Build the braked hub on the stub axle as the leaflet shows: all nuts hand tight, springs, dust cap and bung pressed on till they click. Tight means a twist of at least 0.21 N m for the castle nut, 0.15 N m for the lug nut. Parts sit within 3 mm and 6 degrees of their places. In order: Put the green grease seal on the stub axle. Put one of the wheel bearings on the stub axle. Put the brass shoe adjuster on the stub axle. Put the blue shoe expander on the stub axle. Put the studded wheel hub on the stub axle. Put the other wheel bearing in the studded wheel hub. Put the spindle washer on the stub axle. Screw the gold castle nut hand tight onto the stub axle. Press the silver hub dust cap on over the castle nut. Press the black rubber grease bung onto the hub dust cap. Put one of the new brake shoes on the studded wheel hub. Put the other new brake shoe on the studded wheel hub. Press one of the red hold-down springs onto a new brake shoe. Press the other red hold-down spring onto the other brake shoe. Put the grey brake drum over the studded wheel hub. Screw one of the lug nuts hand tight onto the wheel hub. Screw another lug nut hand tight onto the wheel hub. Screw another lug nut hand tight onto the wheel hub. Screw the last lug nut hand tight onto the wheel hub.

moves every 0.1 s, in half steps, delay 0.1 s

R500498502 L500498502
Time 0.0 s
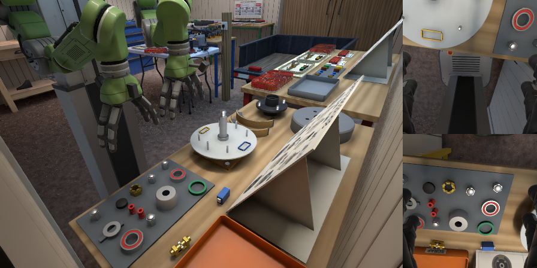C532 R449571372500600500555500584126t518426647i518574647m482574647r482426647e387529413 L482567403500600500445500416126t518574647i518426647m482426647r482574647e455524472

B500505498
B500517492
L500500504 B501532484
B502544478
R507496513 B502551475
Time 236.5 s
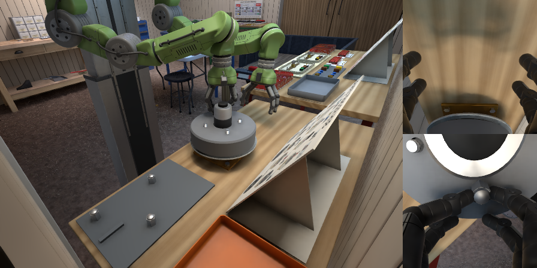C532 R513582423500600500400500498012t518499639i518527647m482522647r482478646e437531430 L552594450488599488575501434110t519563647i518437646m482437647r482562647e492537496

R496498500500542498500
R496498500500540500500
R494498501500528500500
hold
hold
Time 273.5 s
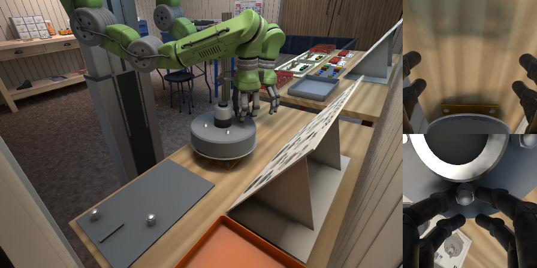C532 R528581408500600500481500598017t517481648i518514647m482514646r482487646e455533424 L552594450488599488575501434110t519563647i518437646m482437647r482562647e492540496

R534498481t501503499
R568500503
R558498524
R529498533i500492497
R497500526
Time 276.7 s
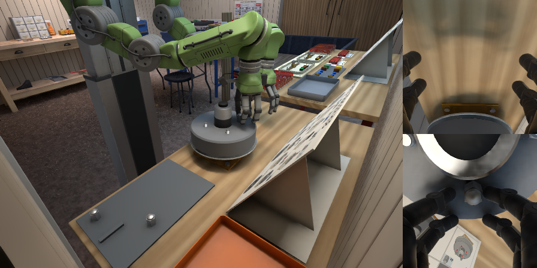C532 R531582406500600500490500599029t518478647i518522647m482523646r482478646e457532422 L552593450488599488575501434110t519563647i518437646m482437647r482562647e492540496

Rt500529490i500480492
Rt500525488i500480491
Rt500530482i500480492
Rt500531480
Rt500529481i500477491
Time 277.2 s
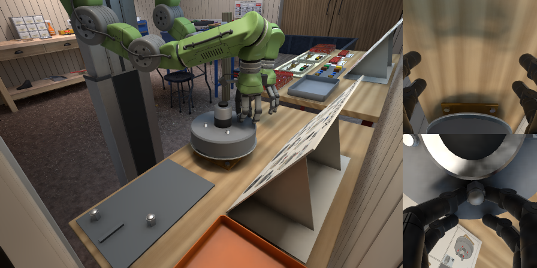C532 R532582405500600500489500599013t518493644i518522647m482523646r482478646e457532422 L552594450488599488575501434110t519563647i518437646m482437647r482562647e492540496

R497496508i500474490
Rt500526482
hold
L498498502
hold
R497496508500504500500
R495496506500516500500
R496496504500530500500
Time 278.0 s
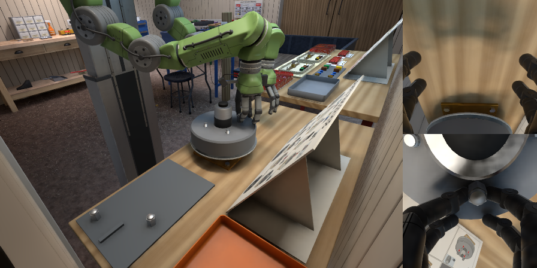C532 R532582405500600500491500600013t518494644i518523647m482523646r482478646e457532422 L552594450488599488575501434110t519563647i518437646m482437647r482562647e492540496

R496496504500538500500
R496496504500538500500
R498496504500526500500
hold
hold
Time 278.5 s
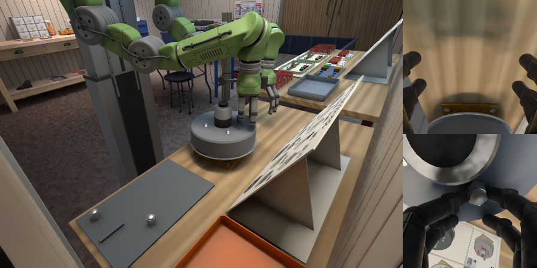C532 R531582404500600500516500599013t517494644i518523647m482523646r482478646e457533421 L552593450488599488575501434110t519563647i518437646m482437647r482562647e492540496

R497496508500512500500
R497496506500522500500
R495496506500526500500
R495496506500526500500
hold
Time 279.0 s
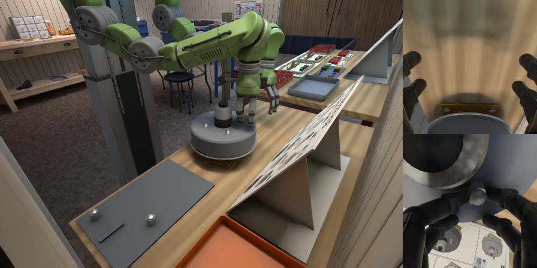C532 R531582403500600500528500596013t517494644i518523647m482523646r482478646e457533421 L552594450488599488575501434110t519563647i518437646m482437647r482562647e492540496

R497496508502508500500
hold
R499496508
R499496508500502500500t501520487i500479493
R499496510500492500500t501507496i500493498
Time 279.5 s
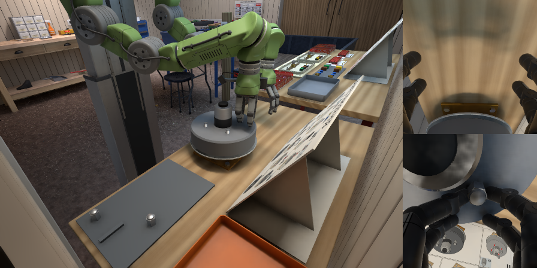C532 R530582403500600500532500595013t516494644i518523647m482523646r482478646e457533421 L552593450488599488575501434110t519563647i518437646m482437647r482562647e492540496

R501496510500482500500t500499500i500501500
R503496510500478500500t500499500m500502500r500498500
R501496508500478498500t500500499i500503500m500503500r500497500
R499494506500484498500t500500499i500503500m500504500r500496500
R498492504t501495499i500506500m500506500r500494500
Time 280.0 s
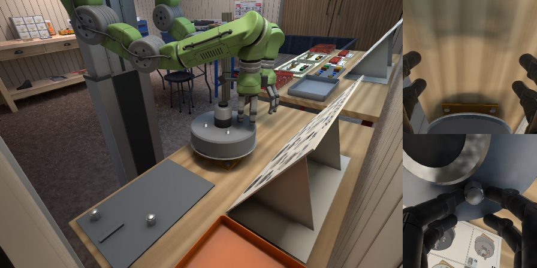C532 R531582405500600500516500599020t516489645i518525647m482525647r482476646e457533422 L552593450488599488575501434110t519563647i518437646m482437647r482562647e492540496

R498484502t502485500m500506500r500494500
R498474500500502500500t502483501i500502500m500503500r500497500 L496498498
R497458494500510500500t501490502i500499500m500499500r500501500 L482498482
R492450479500520500500i500497500m500497500r500503500 L465498464
R484460444500528500500t500501501i500497500m500496500r500503500 L447498446
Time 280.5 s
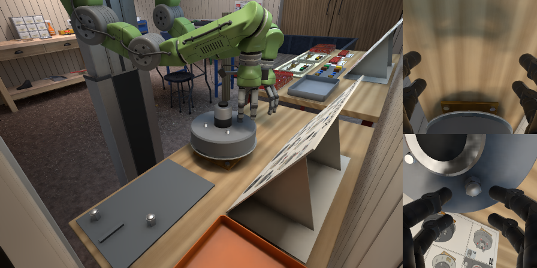C532 R531575404500600500519500598040t518473646i518529647m482529647r482471647e457531421 L550594448488599488575501434110t519563647i518437646m482437647r482562647e492540496

R473480409500534500500 L438498433
R463492392500538500500 L437498429
R457496389500538500500r500501500 L440498436
R451498394500538500500 L453498451
R444498398500536500500 L465498464
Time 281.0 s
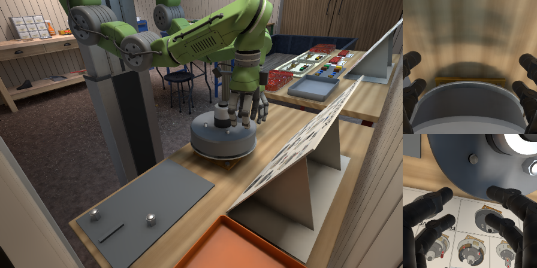C532 R524571380500600501549499587037t518474647i518526647m482526647r482474647e456529412 L536593431489599489575501434110t519563647i518437646m482437647r482562647e488541492

R438502403498536502500 L476498477
R431506408498538502500 L481498486
R426514416498538500500 L487500491
R422524422500538500500 L491500491
R419536427500536500500 L493498493
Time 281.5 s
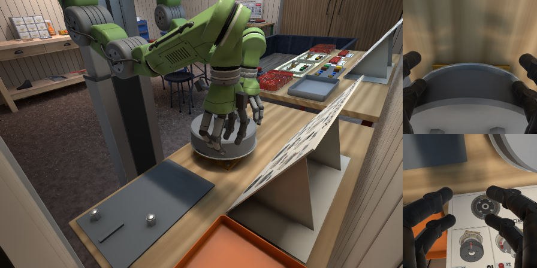C532 R508573355501600500575499566037t518474647i518526647m482526647r482474646e449530402 L531594426489599488575501434110t519563647i518437646m482437647r482563647e486542490

R416546433498538502500 L495498493500502500500
R416552441498538502500 L499498492500508500500r500499500
R415554447498538500500 L505498488500516500500r500498500
R413556451498536500500 L509498487498520500500m500501500r500497500
R408556456500536500500 L509498487498520500500
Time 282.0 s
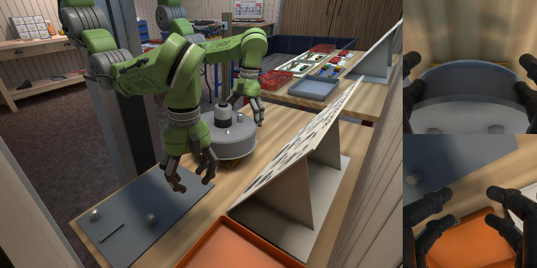C532 R487586339500600500593500538037t518474647i518526647m482526647r482474646e438537397 L532594424488599489571501429110t519563647i518437646m482436647r482565646e488541488

R408554460500536500500 L503498492500514500500m500502500r500496500
R413548465498534500500 L498498496m500503500
R430538475498526500500 Lr500496501
R449526485498518500500
R473512493498510502500 Lm500504501
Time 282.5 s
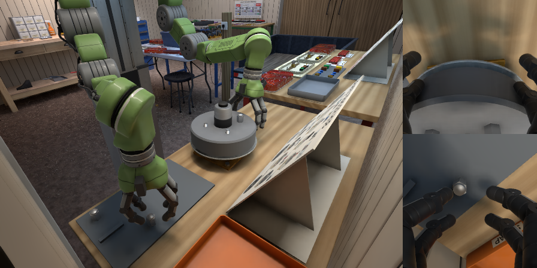C532 R466599329501600500599499511037t518474647i518526647m482526647r482474646e428542396 L533594422487599490566501425110t519563647i518437646m482435646r482564646e490540486

R490504499500504502500
hold
Lm500504501r500496502
hold
Lm500505501
L494498499
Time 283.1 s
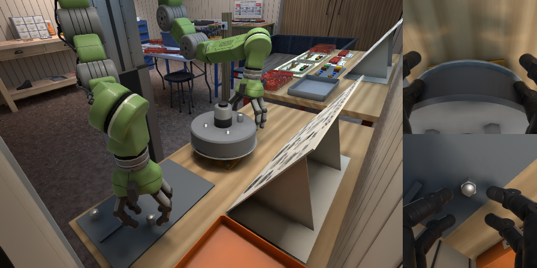C532 R464600329500600500600500508037t518474647i518526647m482526647r482474646e427543396 L533593422488599490566500425110t519563647i518437646m482436646r482564647e490540486

R498498500 L490500497r500495501
L489500493
L487500493
L487498491500504502500m500506502
L489498491500506502500
L491498489500510502500m500507502
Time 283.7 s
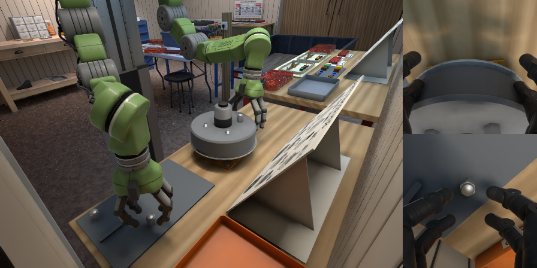C532 R465600329500600500600500508037t518474647i518526647m482526647r482474646e427543396 L533593422488599490566500425110t519563647i518437646m482435646r482564647e490540486

L491500487500512502500r500494501
L491500485500514502500m500508502
L491498487500514502500
L491498489r500494501
Lm500509502
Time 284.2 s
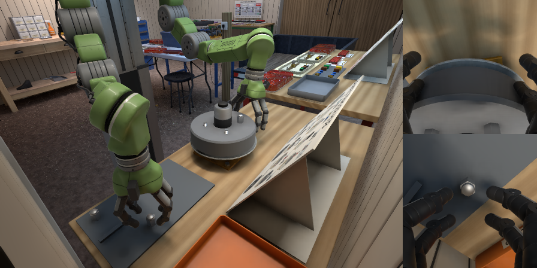C532 R465600329500600500600500508037t518474647i518526647m482526647r482474646e427543396 L534593420486599491560501420110t519563647i518437646m482435647r482564646e491538483

L487498493498506500500
Lr500494501
Lm500510501
R496504498t500503499i500497499m500498499r500502499 Lr500493501
R496510496500498498500t500508498i500489497m500490498r500510498 Lm500511501
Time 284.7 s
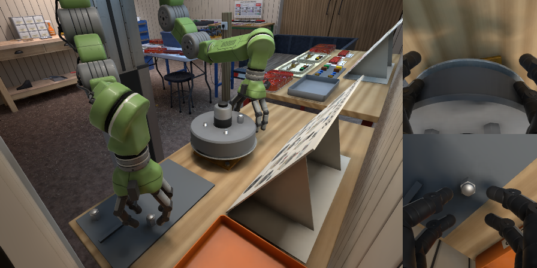C532 R465600329500600500600500508037t518474647i518526647m482526647r482474646e427543396 L534593420487599491559501419110t519563647i518437646m482435646r482564646e492538483

R494516495t500502499i500497499m500498499r500502499
R492516495t500507498i500490497m500490498r500510498 Lm500511502
R494520495500498500500t500497501i500504501m500503501r500497501 Lr500492502
R494524495 Lm500511502
R496524500i500506502 Lm500512502
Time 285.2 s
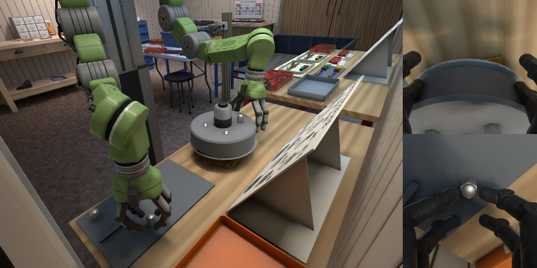C532 R464604328500600500600500509021t518481645i518518644m482518645r482482645e427543395 L534594420487599491559501419110t519563647i518437646m482436646r482564646e491538483

R496518500
R496510498 Lm500512503r500491502
hold
Lm500513503
hold
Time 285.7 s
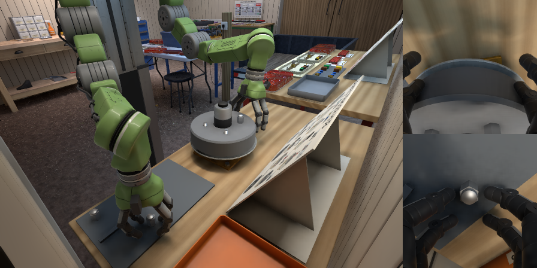C532 R464608328500600500600500509031t518476647i518523646m482523646r482477646e427543395 L534593420487599491559501419110t519563647i518437646m482436646r482564646e491538483

hold
Lr500490502
Lm500514502
hold
R494500499
hold
Lr500489502
Lm500514502
Rt500507500i500496501
Ri500491497 Lm500515502
Ri500491497
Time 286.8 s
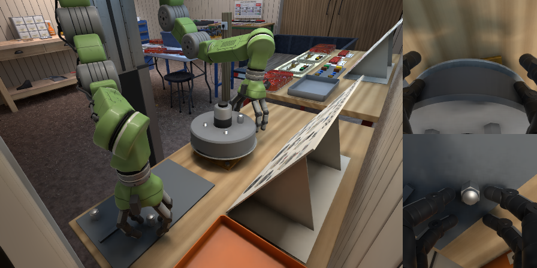C532 R464608328500600500600500509029t518478647i518523647m482523646r482477646e427543395 L534593420487599491559501419110t519563647i518437646m482436646r482564646e492538483

Ri500491497 Lr500488503
Ri500491497
Rt501502500i500491497
Rt501504499i500491496
Rt501506499 Lm500515503
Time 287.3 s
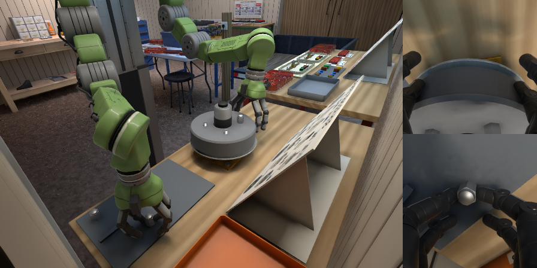C532 R464608328500600500600500509016t518482647i518513644m482523646r482477646e427543395 L534593420487599491559501419110t519563647i518437646m482436646r482564647e491538483

Rt501509498i500492497 Lr500487502
Rt500511497i500492497 Lm500516503
Rt499512495
hold
Lm500517502
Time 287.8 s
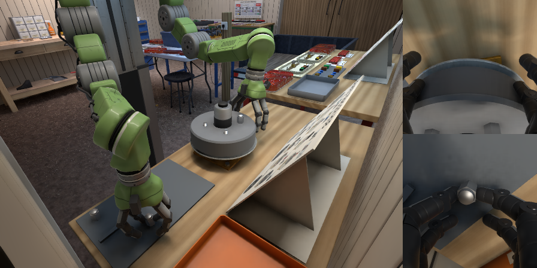C532 R464608328500600500600500509014t519483647i518513644m482523646r482477646e427543395 L534593420487599491559500419110t519563647i518437646m482436647r482564647e491538483

R498498500
R500490502500498498500 Lr500487501
R505478507500494498500
R518462520500488500500 Lm500517502
R531448533500482500500 L487498493
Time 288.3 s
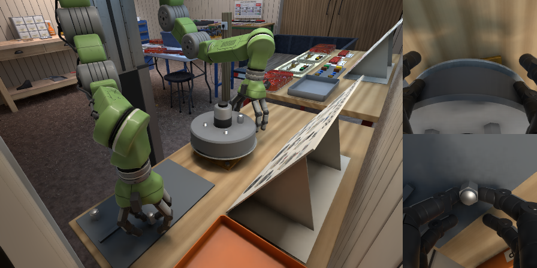C532 R465606328501600500599499511014t518485646i518515644m482523646r482477646e427544396 L534593420487599491559501419110t519563647i518437646m482436646r482564646e492538483

R545436549500478500500 Lr500486502
R553432556500476500500 Lm500518502
R556430558502476500500
R556432560502474500500
R558432560502474500500 L487498493
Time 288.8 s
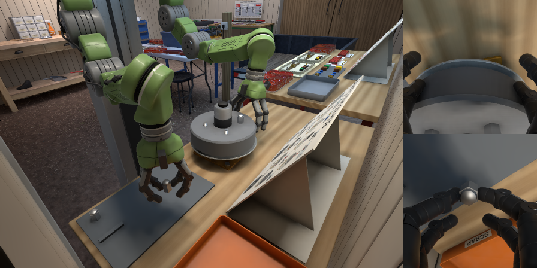C532 R477590341500600499596500529014t518485646i518515644m482523646r482477646e430543401 L534594420487599491559501419110t519563647i518437646m482437646r482564646e492538483

R560438562502474500500 Lr500486503
R564452567502474500500
R567468571502474500500
R571484574502476500500
R573494574502476500500 Lr500485503
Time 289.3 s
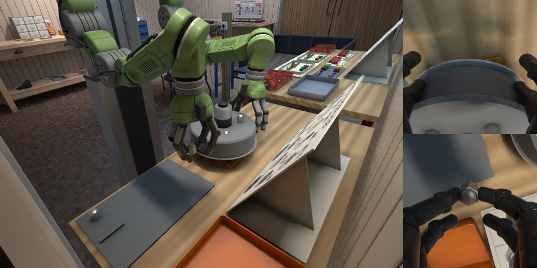C532 R493576358500600499586500551014t518485646i518515644m482523646r482477646e437538406 L534593420487599491558501419110t519563647i518437646m482437646r482564646e492538483

R573500576502474498500 Lm500518503
R573498576502474498500
R565498569502478498500 Lr500485502
R556498558502480498500
R540498542500486498500 Lr500485502
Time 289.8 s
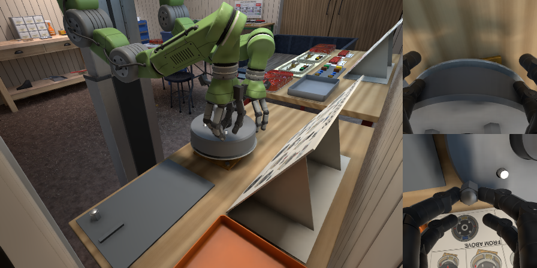C532 R512576378499600500573500568014t518485646i518515644m482523646r482477646e447536412 L535593420487599491558500419110t519563647i518437646m482437647r482563647e491538483

R525498529500490498500 Lr500485502
R509498515
Re504486500 Lm500519502
hold
hold
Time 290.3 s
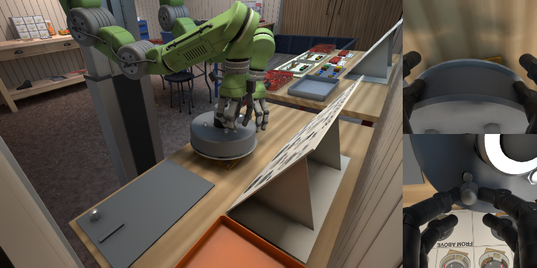C532 R519576385500600500568500574014t518485646i518515644m482523646r482477646e450535414 L535593420487599491558500419110t519563647i518437646m482436647r482563647e491538483

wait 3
R494496497
Lr500484502
hold
Lm500519502
hold
hold
R487502505498502504500
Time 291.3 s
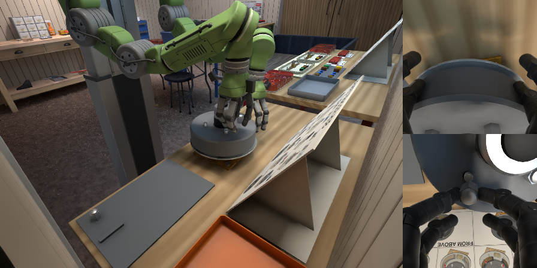C532 R519576385500600500568500573014t518485646i518515644m482523646r482477646e450534414 L535593420487599491558500419110t519563647i518437646m482437646r482563647e492538483

R483506510493502507500
R485508509
R492506503498500502500
R494508499
R496510498
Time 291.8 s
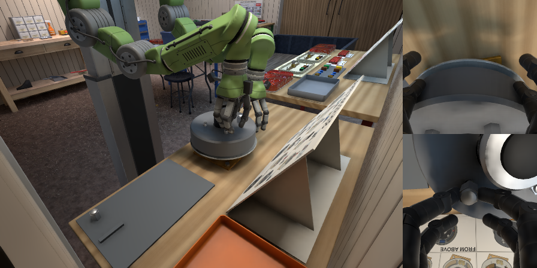C532 R517578387496600497568505573014t518485646i518515644m482523646r482477646e449535416 L535593420487599491558500419110t519563647i518437646m482437646r482563647e491538483

R496510498
R494508497
R494504499
R494504499 Lm500520503
R496504500
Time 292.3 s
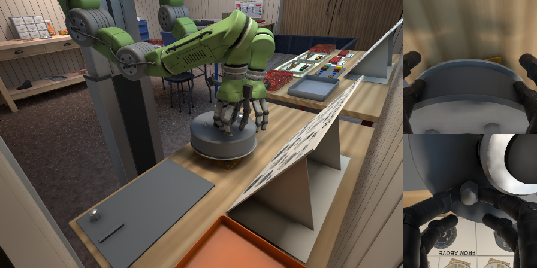C532 R517580386496600497568505573014t518485646i518515644m482523646r482477646e449536416 L535593420487599491558500419110t519563647i518437646m482437646r482563647e492538483

R494502497500508500500 Lr500483502
R490502495500540500500
R487502491500574500500
R483502490500594500500
R481502492500598500500
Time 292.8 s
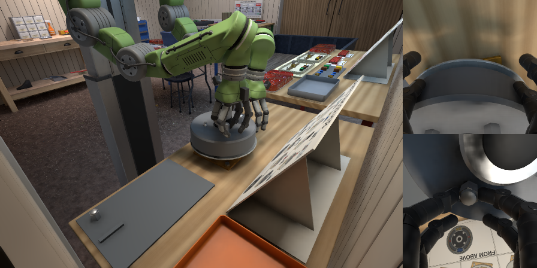C532 R516580385495600498589505545014t518485646i518514644m482523646r482477646e449537415 L535593420487599491558501419110t519563647i518437646m482437647r482563647e492538483

R480502496500598500500t500499500
R480502498500598498500t501498501
R480502500500600498500 Lm500520502
R480500502500594500500t501502500
R484500502500560500500t501505499
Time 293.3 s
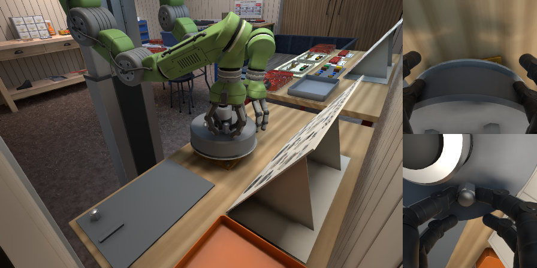C532 R513581385496600502592504461015t519481648i518512643m482523646r482477646e447540414 L535593420487599491558501419110t519563647i518437646m482437647r482563646e492538483

R488500501500524500500t500507498
R492500501
Re502488498
hold
hold
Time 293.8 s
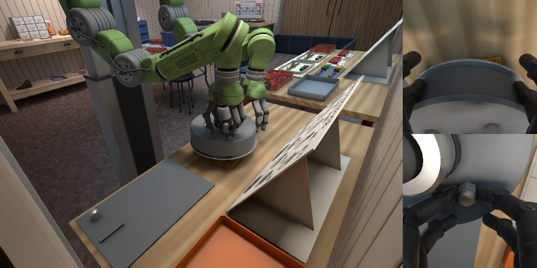C532 R511581385496600503583505444015t519482647i518513643m482523646r482477646e446541415 L535593420487599491558501419110t519563647i518437646m482437647r482563646e492538483

hold
R484496496498494496500t499502499i500507503m500498500r500502500
R475494491495488493500m500493500r500507500
R476496479497474494500t500508497i500494499m500491498r500509498
R491498473498460498500t500522490i500470486m500472487r500528487
